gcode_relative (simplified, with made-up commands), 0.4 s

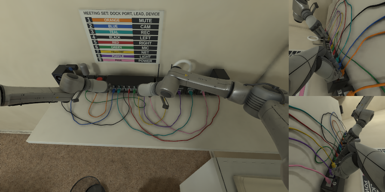R 666 -3 81, 64 -3 -77, 5 100 0, 8, tips 16 33 134, 17 68 135, 7 47 80, -11 43 71. L 710 236 64, 64 -3 -77, 4 100 0, 4, tips 16 -35 134, 17 -65 136, 7 -47 80, -11 -43 72. Base. Head 0 47. Camera 137 1 632, 68 0 -73, 0 -100 0

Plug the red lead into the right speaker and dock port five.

T1 G91 G1 X0.0 Y0.0 Z0.0 A0.0 B0.0 C0.0 S8.6
T2 G91 G1 X4.4 Y-0.5 Z-18.8 A-0.1 B-0.3 C-0.1 S4.4
